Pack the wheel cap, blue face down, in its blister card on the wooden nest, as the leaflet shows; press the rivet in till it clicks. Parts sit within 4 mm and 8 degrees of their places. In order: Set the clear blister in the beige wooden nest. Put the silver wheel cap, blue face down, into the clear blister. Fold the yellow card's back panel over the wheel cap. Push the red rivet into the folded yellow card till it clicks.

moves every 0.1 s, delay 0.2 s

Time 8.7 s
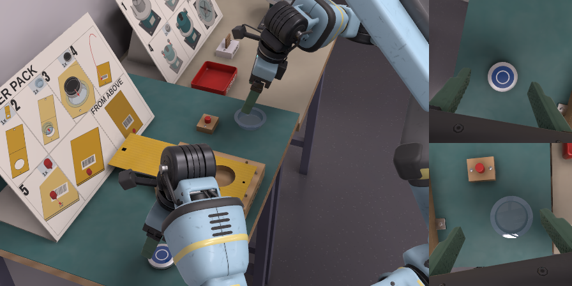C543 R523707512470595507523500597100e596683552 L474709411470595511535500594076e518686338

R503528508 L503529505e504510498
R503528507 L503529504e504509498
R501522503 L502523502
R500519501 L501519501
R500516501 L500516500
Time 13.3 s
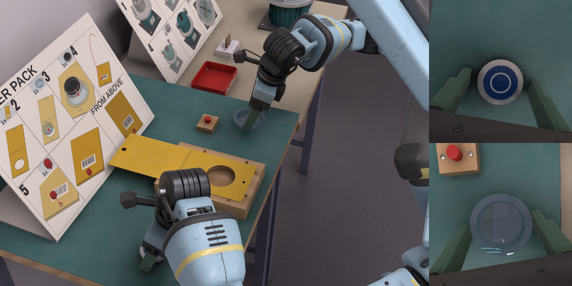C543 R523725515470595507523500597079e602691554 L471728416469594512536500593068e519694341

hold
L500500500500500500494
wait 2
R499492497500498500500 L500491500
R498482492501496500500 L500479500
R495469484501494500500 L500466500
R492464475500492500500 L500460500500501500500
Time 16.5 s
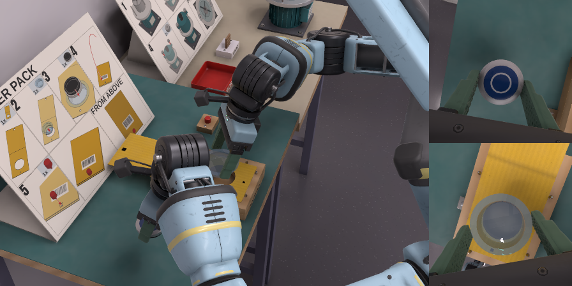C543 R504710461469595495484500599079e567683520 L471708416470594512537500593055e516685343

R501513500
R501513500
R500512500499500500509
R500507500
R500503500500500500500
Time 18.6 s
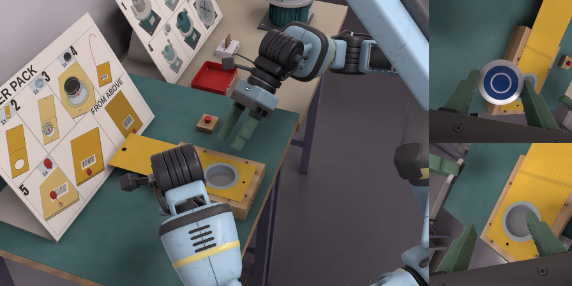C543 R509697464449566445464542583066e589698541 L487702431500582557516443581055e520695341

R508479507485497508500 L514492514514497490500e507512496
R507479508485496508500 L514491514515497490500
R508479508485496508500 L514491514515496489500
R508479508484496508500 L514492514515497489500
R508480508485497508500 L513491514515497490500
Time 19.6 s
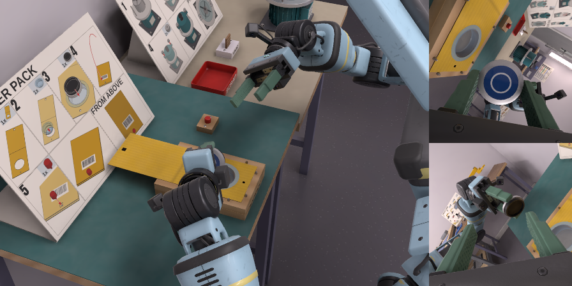C543 R517677471446515417440563550066e605712545 L501693445516540590479412543055e528711340

L513490512515497490500
L512490512515497489500
L512490512515497489500
L512490512514497490500
L512490512514497490500
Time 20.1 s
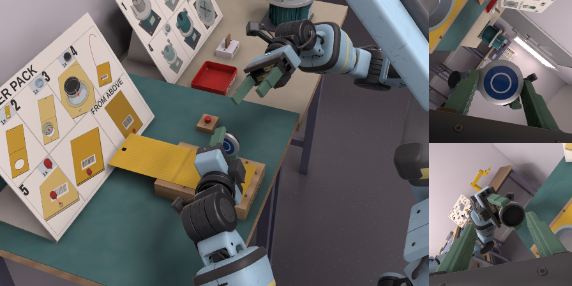C543 R517676472446512417439563548066e606713544 L508687453514508599457411513055e538725344

L510491510513497490500
L508493508511497492500
L505496504506498496500
hold
hold
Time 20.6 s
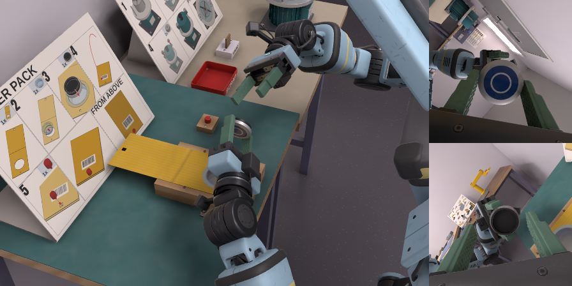C543 R517676472446512417439563548066e606713544 L513683457509485598443418493055e546733350

hold
hold
hold
R498504491
R496508483
R495510477499500500500
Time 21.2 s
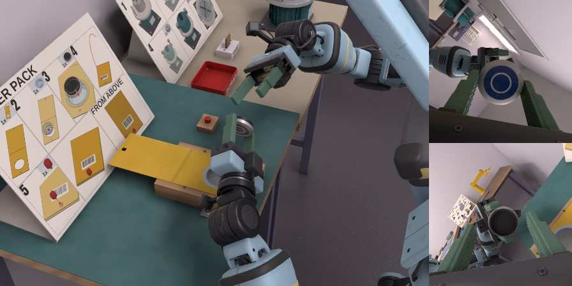C543 R517677470446512417439563549066e605713544 L514682458508483598443418491055e546733350

R494510477
R494508480
R494506484
R496503491
R499501497
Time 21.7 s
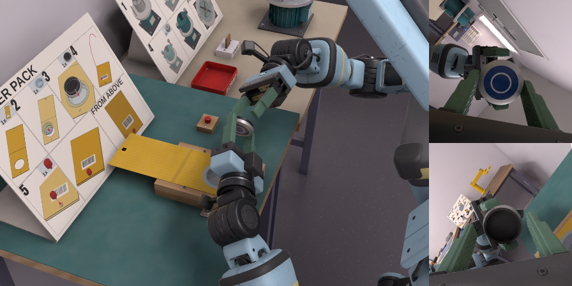C543 R514681460446512416439563548066e601716539 L514682458508483598443418491055e546733350

hold
R500500501500500500478
R500500500
hold
hold
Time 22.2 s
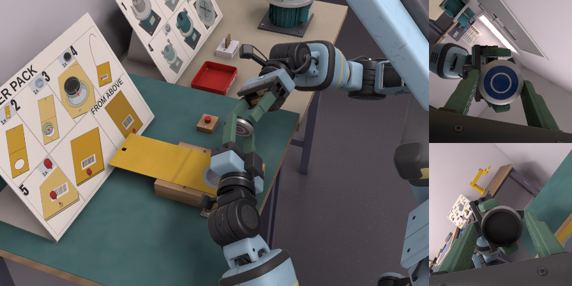C543 R513682459446512416439563548056e600716538 L514682458508483598443418491055e546733350

hold
R500500500500500500495
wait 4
L500500501500500500513
Le499499498
L500500500
hold
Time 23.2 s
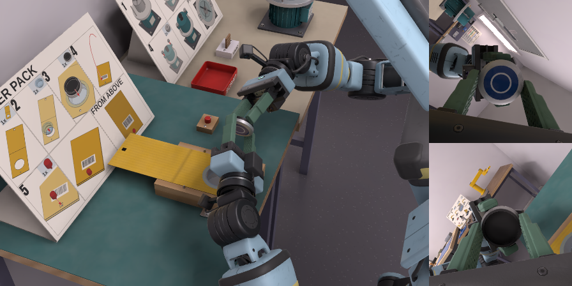C543 R513682459446512417439563548049e600716538 L514682458508483598443418491068e546733350

R501501503501500500500 L498502495
R501501508502501499500 L495505487
R500505508506501497500 L492508479500500498460
R497511503511502494500 L488509474500501496460
R494515499515503492500 L487508476498501492460
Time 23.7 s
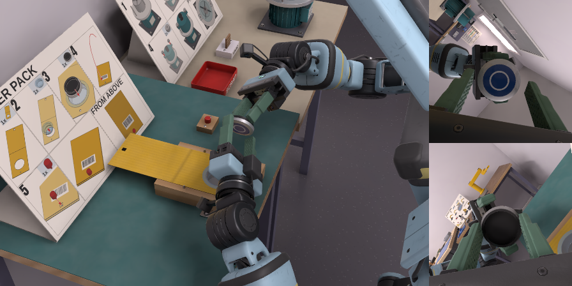C543 R514682460446513417440563549049e601715539 L513683455508483598443419491068e547733348

R493516498516504491500 L487504483496502486460
R493516498516504491500 L488501490495503482469
R494516499516504491500 L488500494495502481500
R494516499516504491500 L489500495495502481500e489488490
R494516499517504491500 L490499496495502481500e489487490
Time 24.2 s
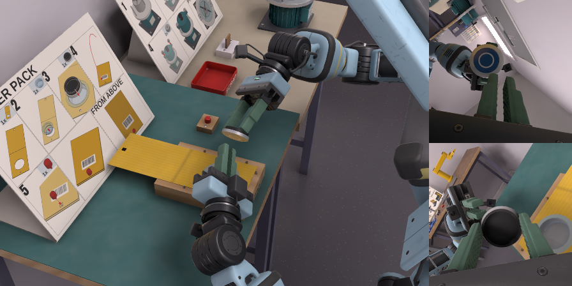C543 R511689461445541427452556567049e595706541 L506686445508487599428431497002e548731340

R494515498517504491500 L490499497495502481500e490488492
R495515499516504491500 L490500497495501481500e491488493
R495516500516504490500 L490501497495501481500e491489493
R495514500516503491500 L491500498495501481500e491489495
R495514499516503491500 L490500498495501481500e491488495
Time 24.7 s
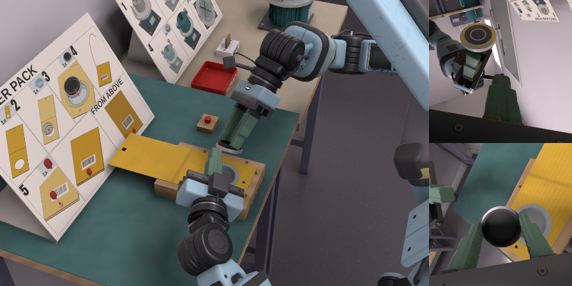C543 R508698460450569448466540585049e584696538 L501686443508493599408461505000e542725336

R495514500516504491500 L491500499495500481500
R496514500517504491500 L491500499495500481500
R496514500517504491500 L491500499495500481500
R496513500516503492500 L491500499495500481500
R496511500514503493500 L491501499495499481500
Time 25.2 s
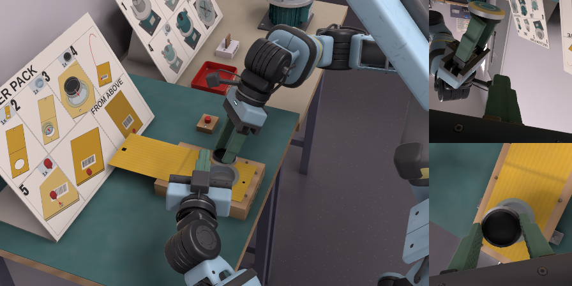C543 R505705460461588474478518596049e573686529 L496686442508500600400496508000e537718334

R497507501510502494500 L491501500495499481500
L491501500495499481500
R500501500 L492501500496498482500
L493501500496498483500
L494501500497499487500e494490498
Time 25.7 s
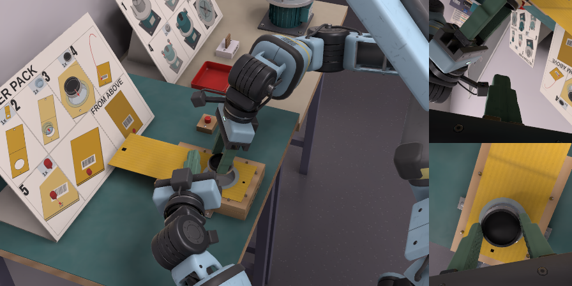C543 R503710461471596495483500599049e566680520 L491686442508506599405532506000e533713333

L497500500498500494500e496493498
hold
hold
hold
R500506500 L497502501499499494500
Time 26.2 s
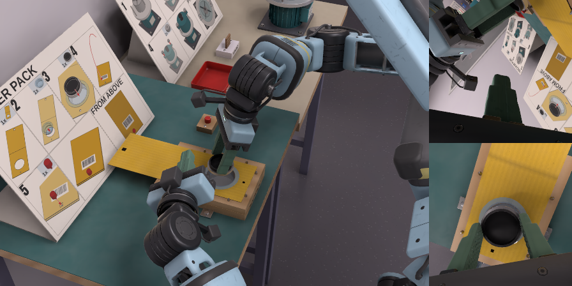C543 R504710461471596495483500599049e567680520 L488687442508509599413549502000e531710332

R500513500 L494504501497498487500
R501516501 L492504501496497483500
R501514500 L492504501495497482500
R500512500 L492505501495497482500
R500511500500501500511 L492505501495497482500
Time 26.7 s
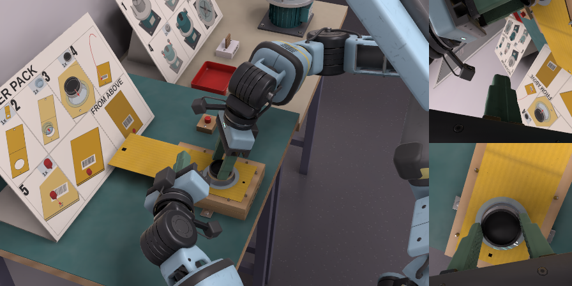C543 R504715461471596495483500599049e567683521 L486688443507512599424565497000e530708333

R500507500 L492506501495497482500
L492506501496497482500
L493508502496496481500
L493508502496496482500e495492501
L492508502495496482500
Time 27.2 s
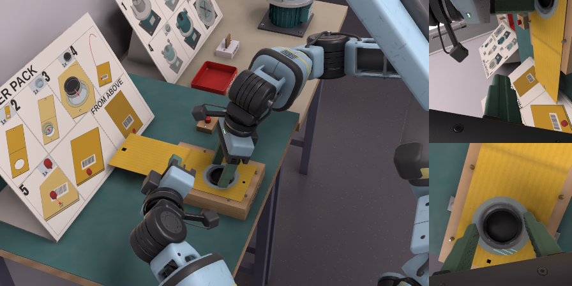C543 R504719461471596495484500599060e568685521 L482691443507519598450586487000e527704334

L492508501495496482500
L493508502495495482500
L493508502496495482500
R500502500 L492509502496495482500
R500503500 L492509503495495483500
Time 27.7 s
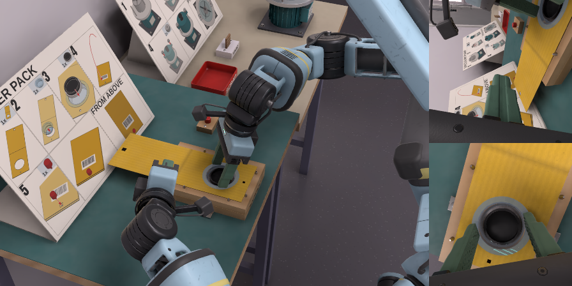C543 R504719461471596495484500599060e568685521 L477696444507525597486596476000e524700336

L492508503495494483500
R500503500 L493509502495494482500
L493509502496494482500
L493508503496494483500
L492508503495494483500e495492504
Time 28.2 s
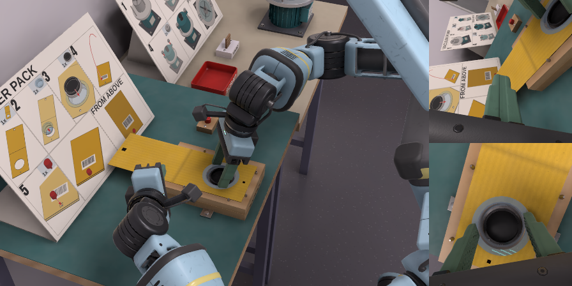C543 R504719461471596496484500599060e568685521 L474700446506531595518593468000e522699338

L492508503495493483500e495491504
L492509502496493483500
L492508503496493483500
L493508503495493483500
L493507503495492483500
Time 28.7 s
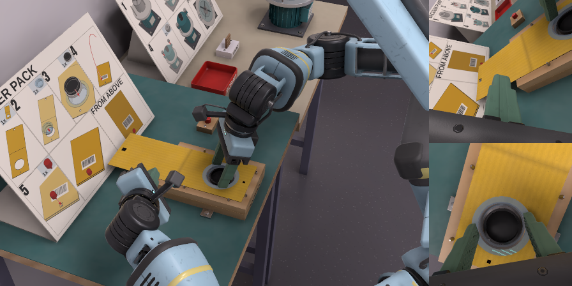C543 R504719461471596496484500599060e568685521 L470705447506537593553578465000e520695341

L493508502496492483500
L492507502496492483500
L492507503495492483500
L492506504495492484500
L493505503496491484500
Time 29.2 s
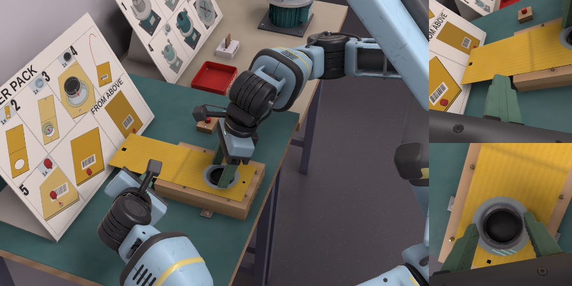C543 R504719461471596496484500599060e568685521 L466709449506542590577556469000e518693344

L493506502496491484500
L492505503496491484500e495491507
L492504504496491484500
L492503503495490484500
L493503503495490484500
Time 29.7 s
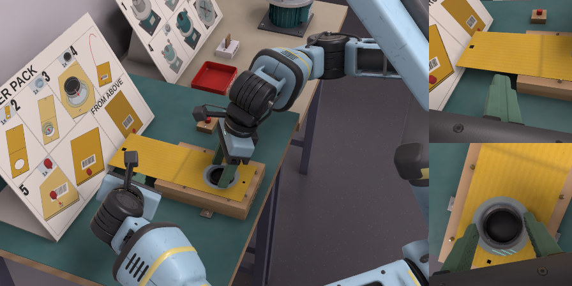C543 R504719461471596496484500599060e568685521 L462711450505548588594528479000e516690349

L493503503496491485500
L494503502497493487500
L496502501498495492500
hold
hold
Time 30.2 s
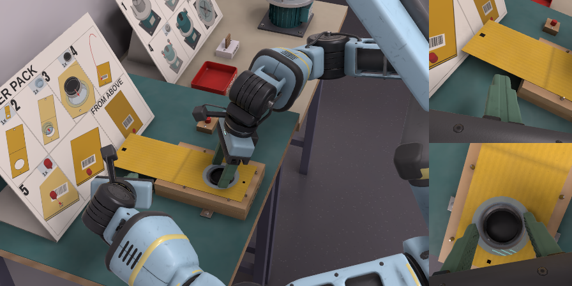C543 R504719461471596496484500599060e568685521 L459713452505553585600500494000e514687354

hold
L500509503
L500518507
L502526513
L502527516
